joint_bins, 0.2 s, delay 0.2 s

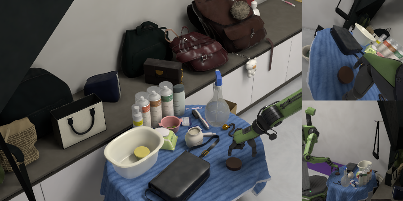R joints -39 33 117 -44 44, 279 -314 63, 0 0 -100, 96 -27 0, 56, tips 15 -2 124, 15 95 125, 6 44 74, -10 40 66. Torso joints 558. Camera 804 958 1363, -10 -79 -60, -99 16 -5

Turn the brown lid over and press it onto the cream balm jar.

142 117 112 130 119 140 128 130 128 128 126 128 128 128 128 128 128 128 128
